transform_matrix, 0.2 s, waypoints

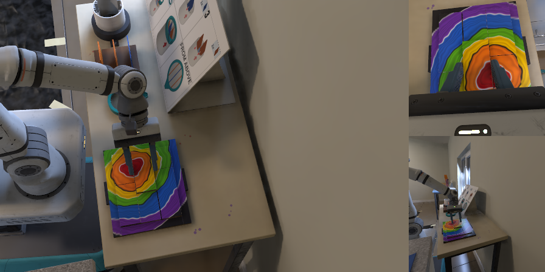R 371 -89 41, 8 -65 -76, -99 -12 -1, 48. Camera 446 -528 1138, 7 42 -90, 100 -8 4
matrix: 0.087 -0.993 0.084 0.371 -0.752 -0.121 -0.648 -0.089 0.653 -0.007 -0.757 0.041; gripper: 0.048

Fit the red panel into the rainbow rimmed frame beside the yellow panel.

matrix: 0.088 -0.993 0.084 0.371 -0.751 -0.122 -0.649 -0.090 0.654 -0.006 -0.757 0.037; gripper: 0.038
